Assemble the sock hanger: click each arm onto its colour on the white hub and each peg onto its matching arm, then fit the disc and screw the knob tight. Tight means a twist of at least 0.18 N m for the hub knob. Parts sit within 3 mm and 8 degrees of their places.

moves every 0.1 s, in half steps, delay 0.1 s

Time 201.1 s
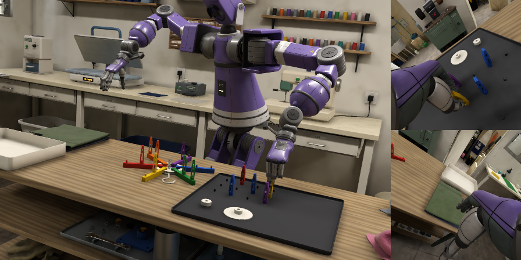C513 R409568741500600500444500417096t515488623i521606624m504606625r487607622e459478810 L571609567500600500540500592007t515469625i516438626m506457574r490460566e623512627

Lt500495500i501506500
Lt500494498i501506498
Lt502483493i503517492m500500498r500499498
Lt503472487i505527486m500500497r500500497
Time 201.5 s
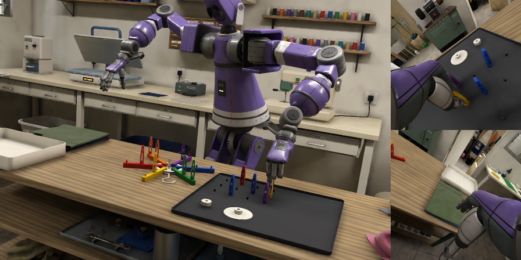C513 R409568741500600500444500417096t515488623i521606624m504606625r487607622e459478810 L571609567500600500540500592002t515466625i516442626m506456574r490460566e623512627

L500498500t504469485i506530484m500500497r500500497
L500492500m500500497r500500497
L500486500m500500497r500500497
L500478500m500500497r500500497
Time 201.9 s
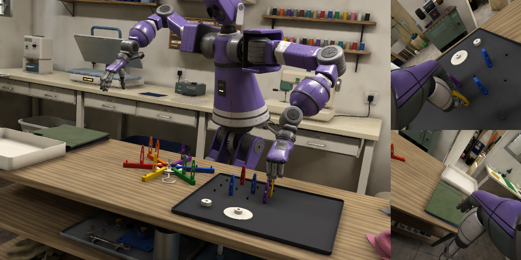C513 R409568741500600500444500417096t515488623i521606624m504606625r487607622e459478810 L571608567500600500540500592000t515464624i516444625m507456571r490460563e624512627

L502474500m500500497r500500497
L502482500
Lm500500497r500499497
hold
